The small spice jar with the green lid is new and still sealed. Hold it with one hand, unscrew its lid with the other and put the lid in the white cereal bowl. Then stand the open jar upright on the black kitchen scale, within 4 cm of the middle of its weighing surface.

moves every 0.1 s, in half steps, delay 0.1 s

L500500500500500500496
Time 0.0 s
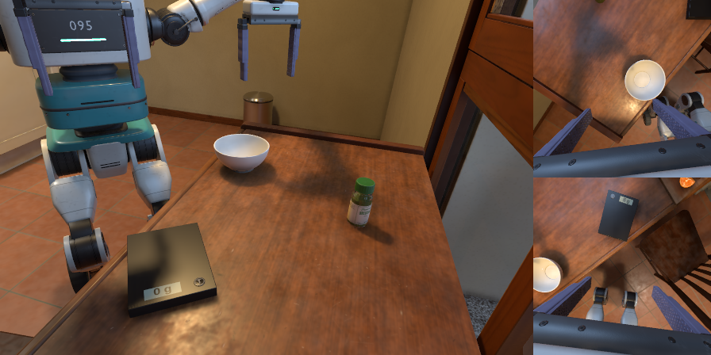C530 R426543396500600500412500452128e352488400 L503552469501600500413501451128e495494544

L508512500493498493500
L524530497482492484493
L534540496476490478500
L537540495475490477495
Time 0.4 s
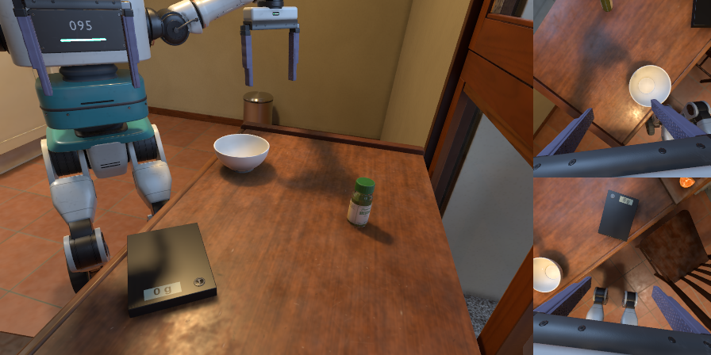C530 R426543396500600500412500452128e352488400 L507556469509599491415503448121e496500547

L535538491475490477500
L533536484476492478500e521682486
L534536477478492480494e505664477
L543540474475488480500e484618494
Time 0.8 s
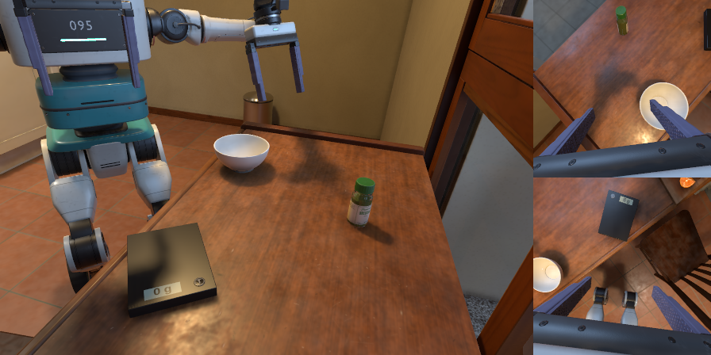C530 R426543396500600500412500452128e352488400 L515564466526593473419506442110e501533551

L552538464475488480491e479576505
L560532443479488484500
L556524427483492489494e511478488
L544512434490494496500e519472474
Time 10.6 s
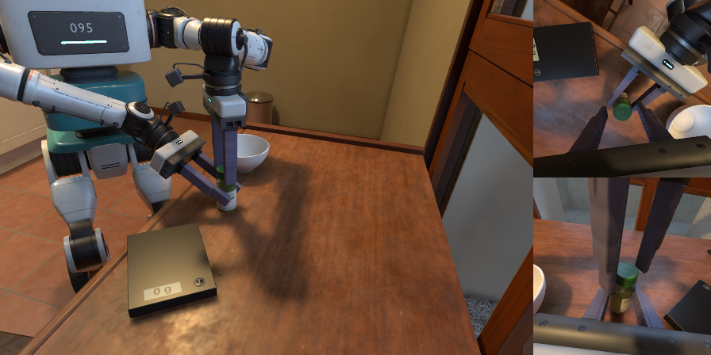C530 R487600400581550469464500407042e369533397 L482587402500600500470500595062e494536474

L501500501500606500500
L500500500500606500500
L500500500499606501500
L500500500499600501500
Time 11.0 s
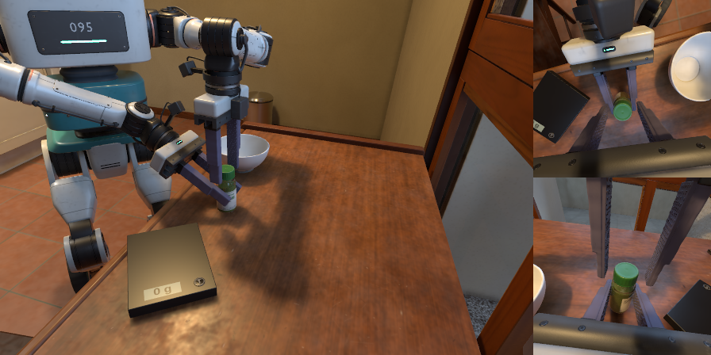C530 R487600400581550469464500407042e369533397 L482587402500600500548500588062e494535474

L500500500500562500500
hold
L500500500500502500500
hold
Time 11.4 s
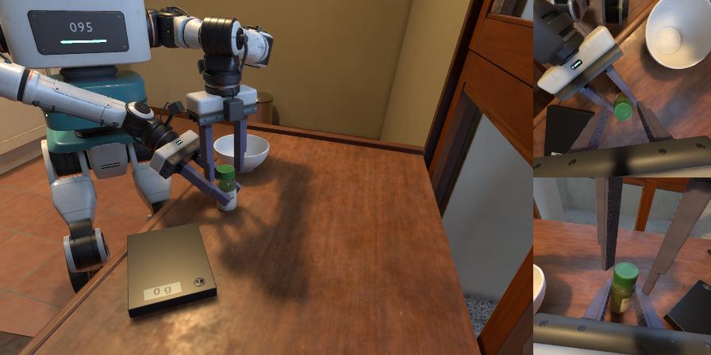C530 R487600400581550469464500407042e369533397 L482587402500600500577500564062e494535474

L501500499500500500490
hold
L503498500
L501498501497500500500
hold
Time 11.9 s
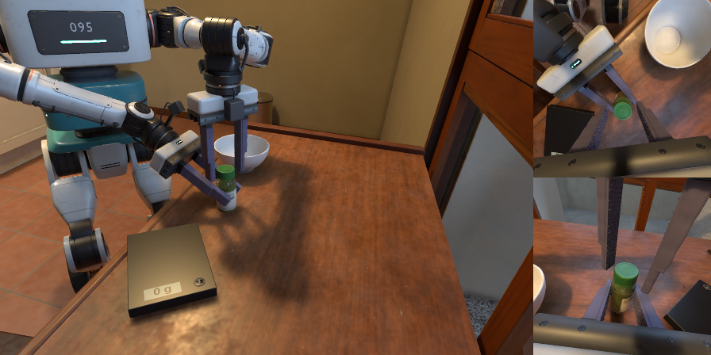C530 R487600400581550469464500407042e369533397 L483587402500600500577500564052e494535474

L500502500500500500460
L500500500500500500460e501494501
L500500500500500500490e501494501
L500500500500500500490e500494497
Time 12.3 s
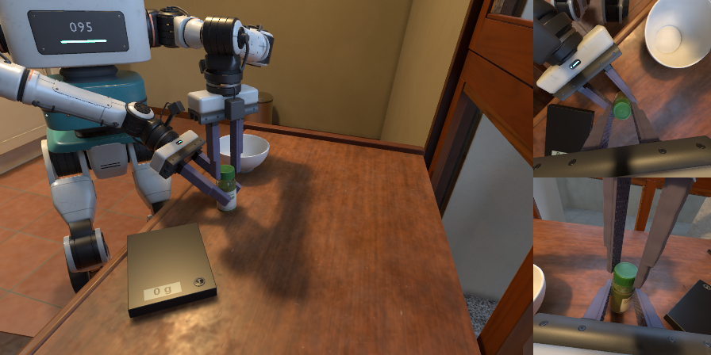C530 R487600400581550469464500407042e369533397 L483587402500600499577501564038e495534475

L500500500500496500490e500500500
L500500500500476500500e500502500
L500500500500452500500
L500500500501422501500
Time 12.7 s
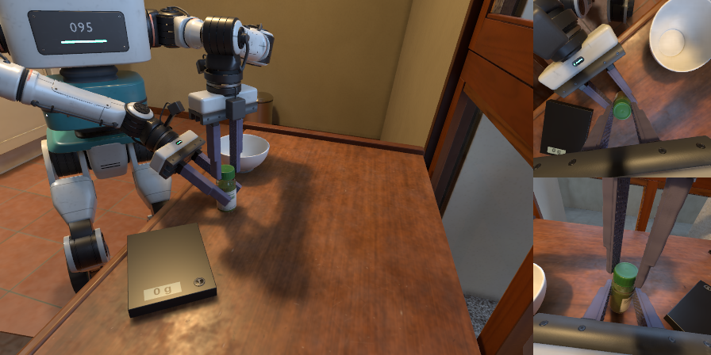C530 R487600401581550470465500406042e369533396 L483587402500600499569501572038e495534475

L500500500501402501500
R500500497499502499500 L500500500500394500500
L499500499500392500500e498500496
L499500499501392501500
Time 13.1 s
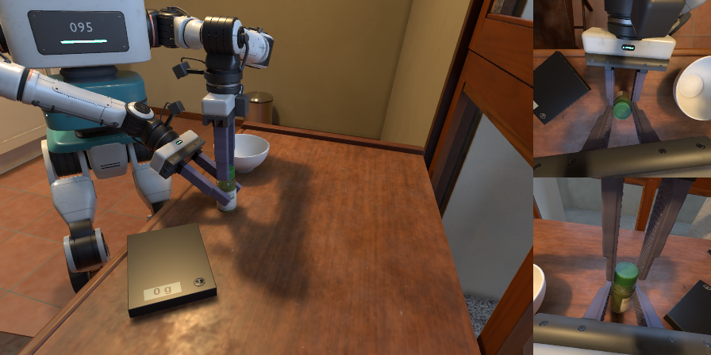C530 R487600400581550469464500407042e369533397 L483586402501600499503501600038e494535475

L500500500501394501500
L499500501500394503500
L499500501500394503500
L500500500500394503500e500502500
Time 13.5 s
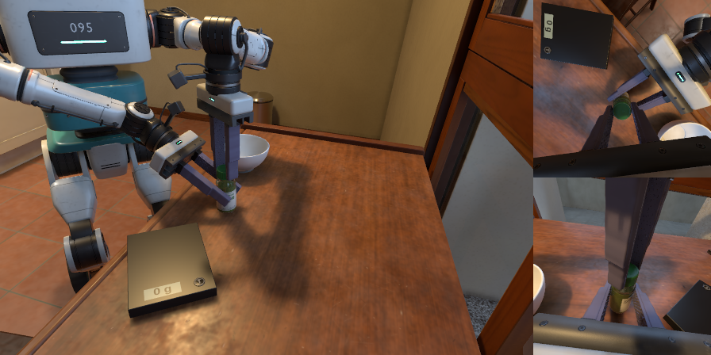C530 R487600400581550469464500407042e369533396 L483586402501600499430501571038e494536474

L500500500501392501500
L500500500500392503500
L500500500500394503500
L500500500500394503500
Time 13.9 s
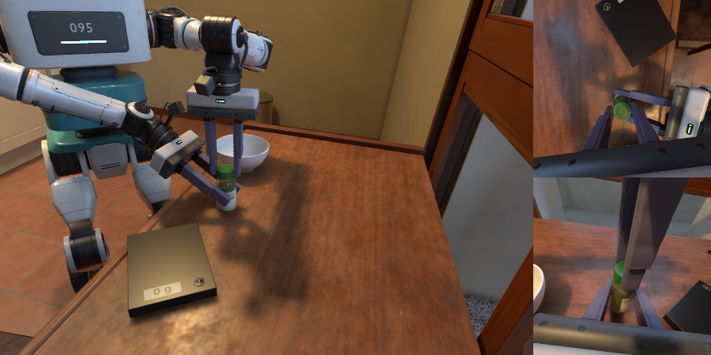C530 R487600400581550469464500407042e369533397 L483586402501600500400501499038e494537474

L500500500499394501500e500502497
L500500500499394501500e504486501
L500500500499392501500
L500498500499392501500e501496499
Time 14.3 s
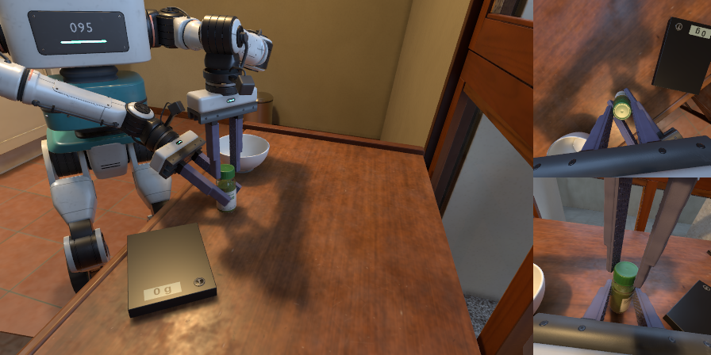C530 R487600400581550469464499407042e369533397 L483586402501600500432500427038e494537474

L500498500499394501500
R500500500 L500496500499394501500
L500496500500394500500e500502503
L500494500500394500500e503486503
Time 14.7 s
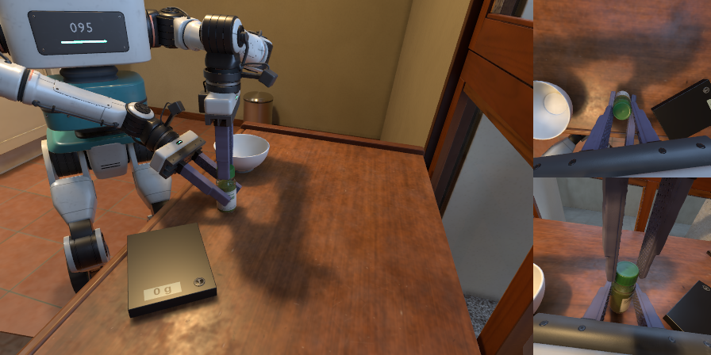C530 R487600400581550469464499407042e370533397 L483586402500600500506500400038e494537474

L500494500500394500500
L500492500499392501500e501494499
L500494500500400500500e500498500
L500494500500438500500
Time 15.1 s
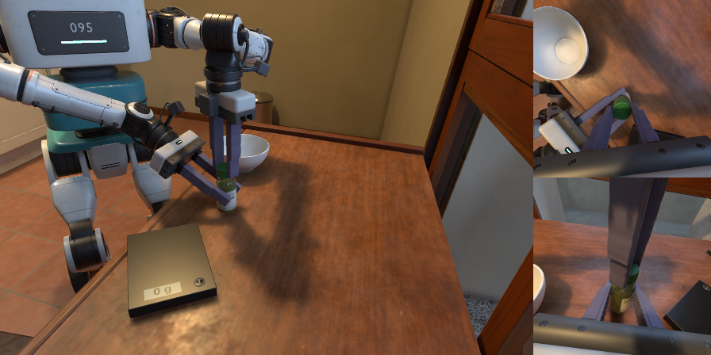C530 R487600400581550469464500407042e369534396 L483585402500600500576500435038e494536474

hold
hold
L500502500500500500500
hold
L500496500
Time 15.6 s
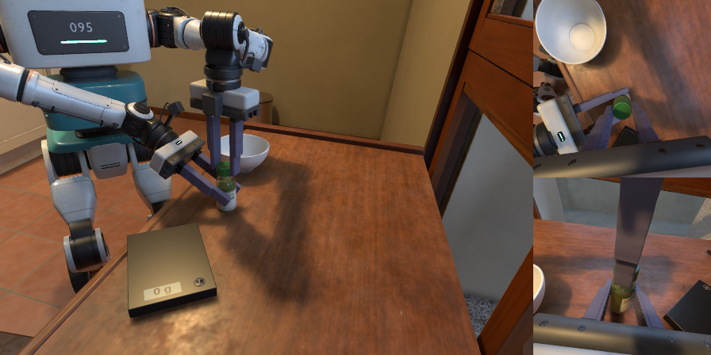C530 R487600400581550469464500407042e369534396 L483585402500600500587500450038e494536474

L500472500
L500450506
L503446532e519462523
R500496500e500502500 L507458563e534454555
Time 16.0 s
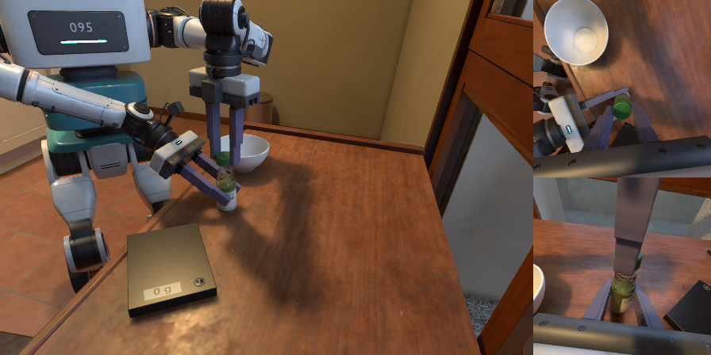C530 R487600400581550469464500407042e369534396 L482577403500600499586500450038e494534474

R497478492e493480493 L510480585e543460577
R489454479 L510500596e543478593
R478444461 L509510600e535494592
R470446443 L508514602
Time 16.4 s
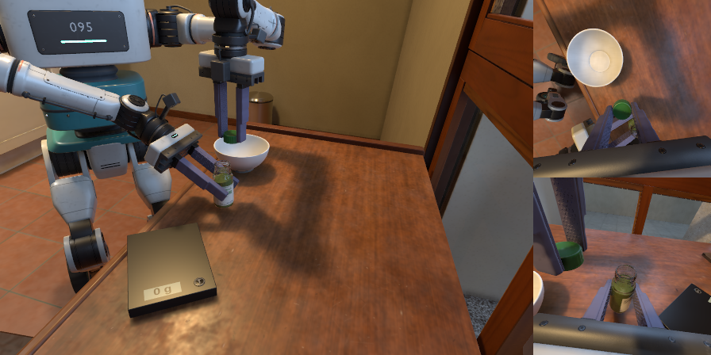C530 R485593397581550469464500407042e367529395 L485574422501600499586499450038e502526490

R463458428 L509512600
R457474420 L510512599
R455490413 L508520589
R456496414 L505530572
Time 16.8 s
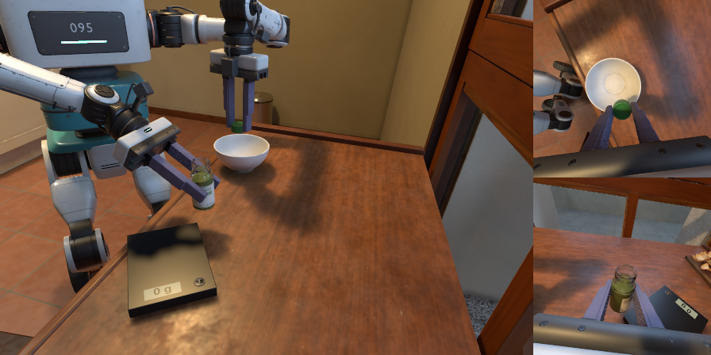C530 R476586381581550469464500407042e356521390 L487577443500600499586499450038e508528511

R457500420e450508481 L503542544
R461500427e453512484 L502546521
R469500439e463516488 L500532508
R475498453
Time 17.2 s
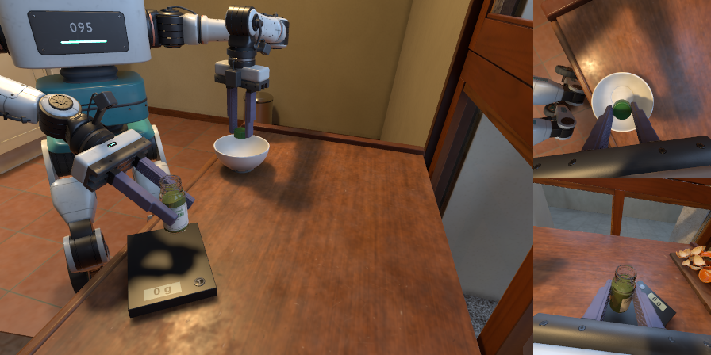C530 R468586364581550469464500407042e345522385 L487586452500600500586500450038e508531523

R486500474
R495500490
hold
hold
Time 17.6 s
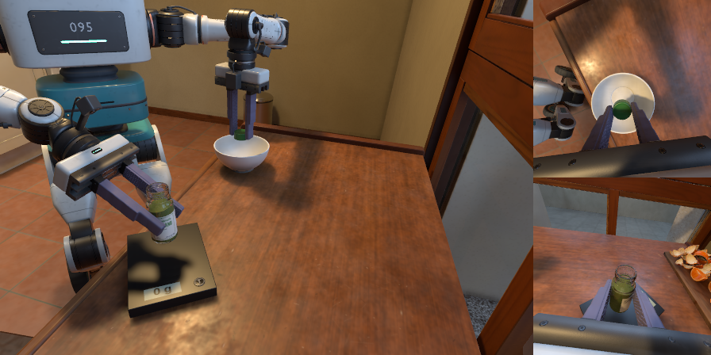C530 R465586359581550469464500407042e341523384 L487586452500600500586500450038e508531523

hold
hold
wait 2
L501532499
L501564499
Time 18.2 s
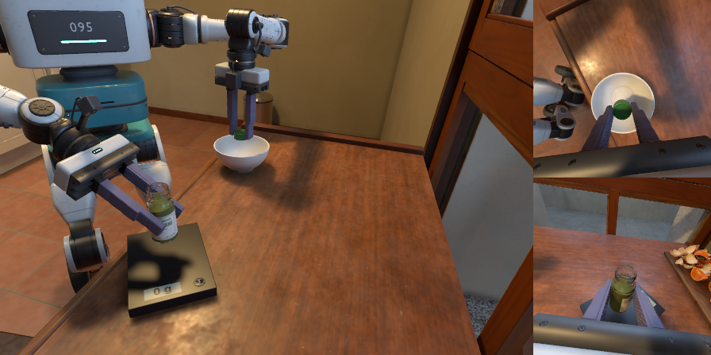C530 R465586359581550469464500407042e341523384 L487587452500600499586500450038e508531523

L501572501
L500564500
L500552500
L501538499500500500510
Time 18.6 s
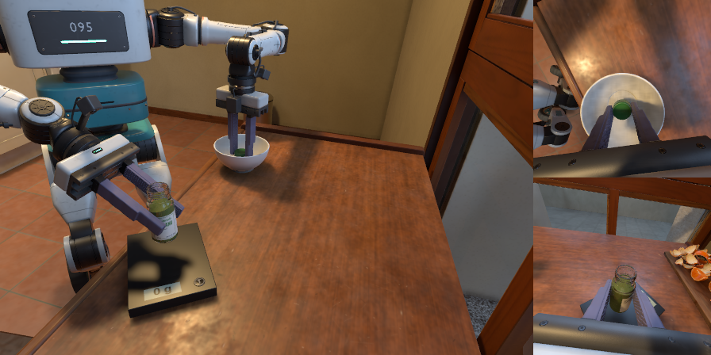C530 R465586359581550469464500407042e341523384 L488602452500600500586500450038e508535524

L501520499500500500509
hold
hold
hold
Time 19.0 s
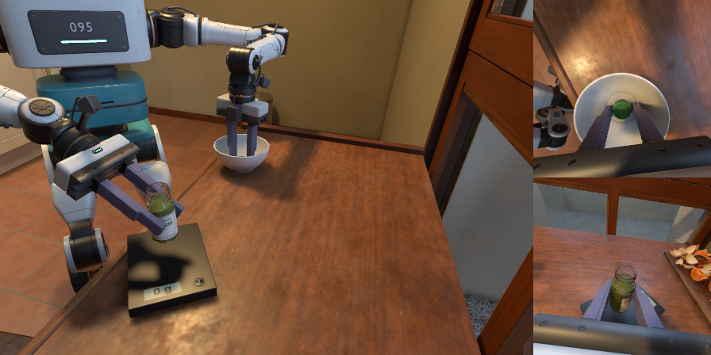C530 R465586359581550469464500407042e341523384 L488606451500600500586500450047e507536524

hold
R500502500 L500494500
R500516500 L500470500
R501528501 L500442500
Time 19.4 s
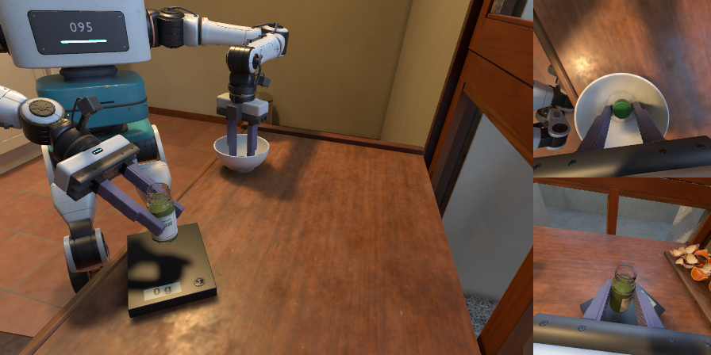C530 R465586359581550469464500407042e341523384 L488604451500600500586500450047e507536524

R500532500e496544496 L503422503e501472496
R500528500e491542498 L509412505
R499522499 L519410509
R500516500 L526416516
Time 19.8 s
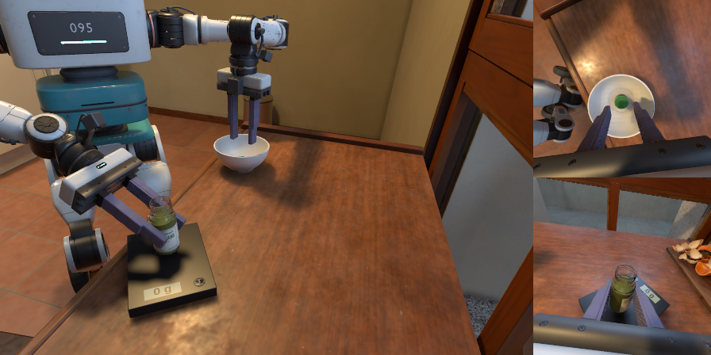C530 R465593359581550469464500407042e341531384 L489587452500600500586500450047e508531524

R499508501 L529428516
L528442514
R500502500 L517466511
hold
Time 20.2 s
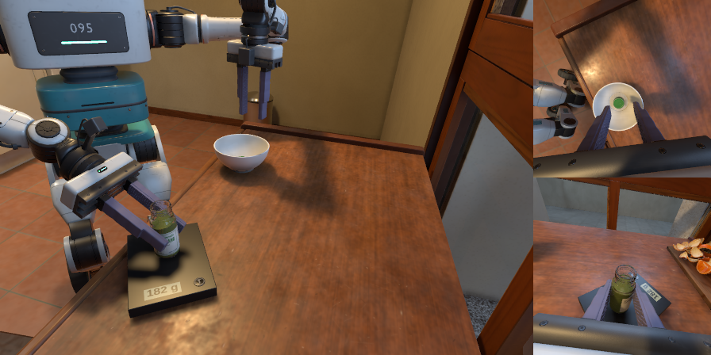C530 R465595359581550469464500407042e341533384 L494573455500600500586500450047e507528526

hold
hold
hold
hold
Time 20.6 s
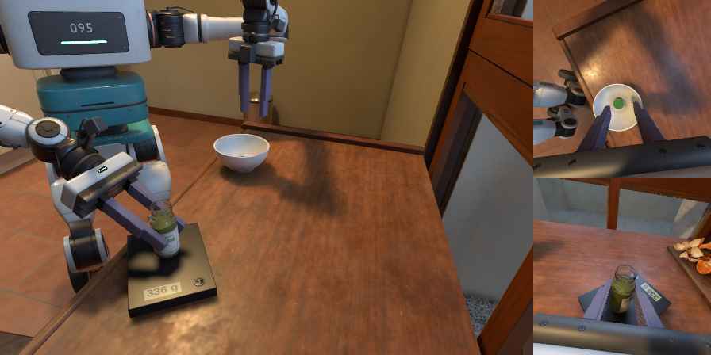C530 R465595359581550469464500407041e341533384 L495572456500600500586500450047e507527526

L500502497
hold
hold
hold
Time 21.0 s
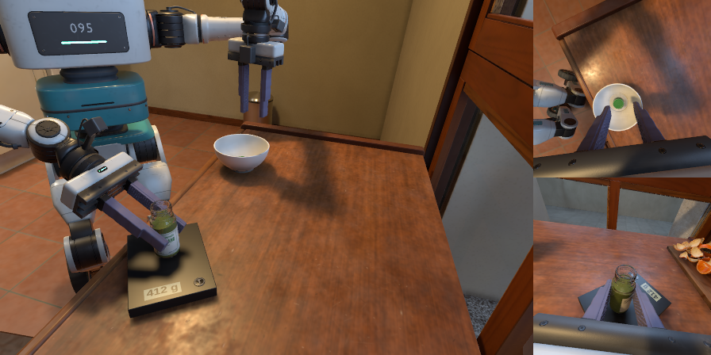C530 R465595359581550469464500407041e341533384 L495572455500600500586500450047e507527526

R500502500500500500533
hold
hold
hold
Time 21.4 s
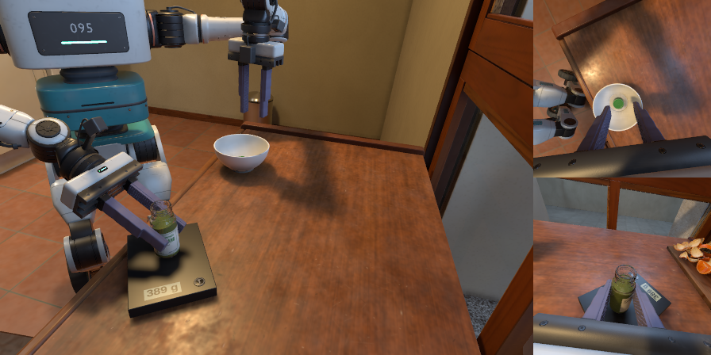C530 R465595359581550469464500407041e341533384 L495572455500600500586500450047e507528526

hold
hold
R492494503
R476482508
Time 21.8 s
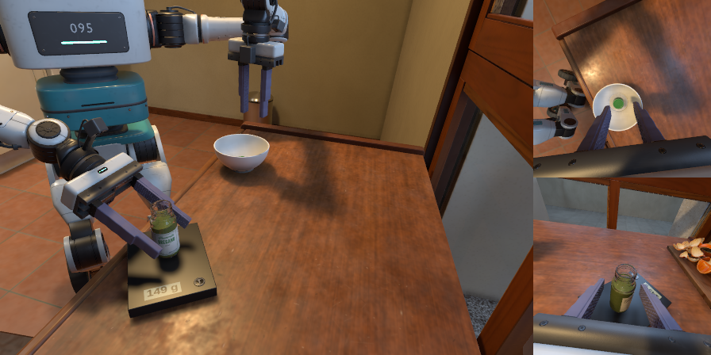C530 R465595359581550469464500407074e341533384 L495572455500600500586500450047e507528526

R461470513
R453462519
R449454521
R447450519
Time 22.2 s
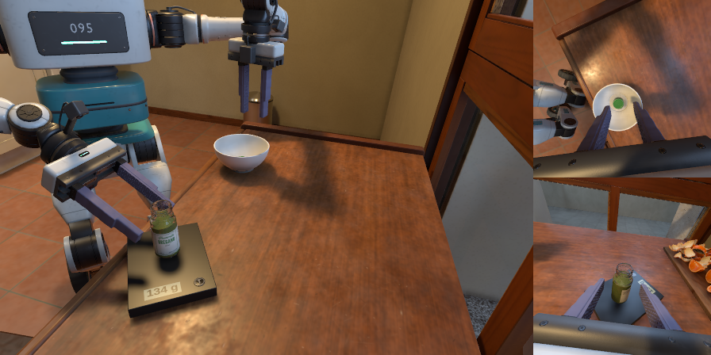C530 R456588363581550469464500407074e332529383 L495572455500600500586500450047e507528526

R451450518
R458454516
R472466513
R489484506
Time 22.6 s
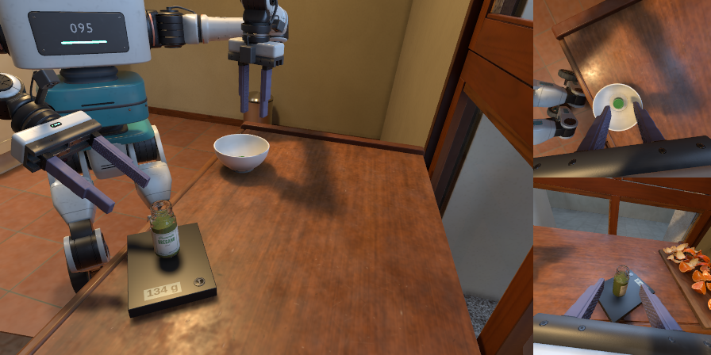C530 R446577367581550469464500407074e321521383 L495572455500600500586500450047e507528526

hold
hold
R501500499
hold
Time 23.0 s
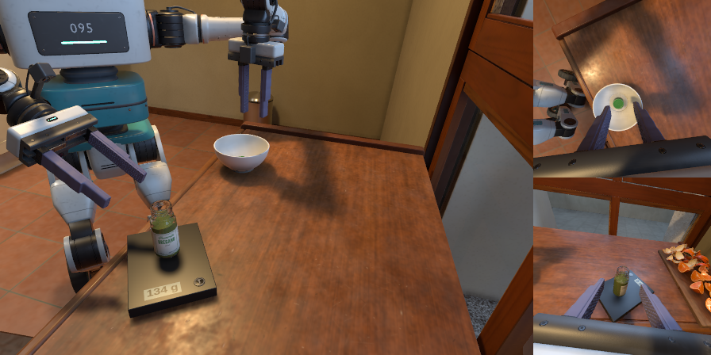C530 R445576367581550469464500407074e319519383 L495572455500600500586500450047e507528526

hold
hold
hold
hold
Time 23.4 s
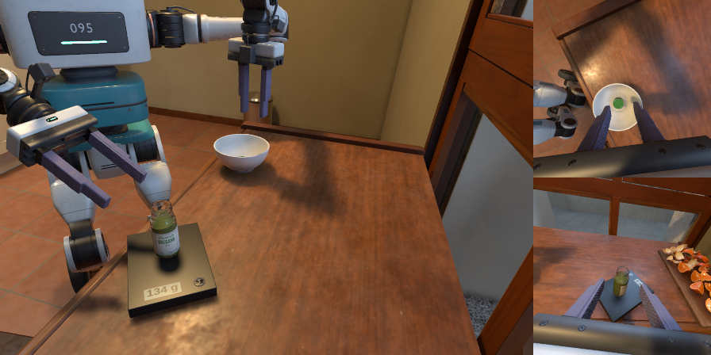C530 R445576367581550469464500407074e319519383 L495572455500600500586500450047e507527526

done
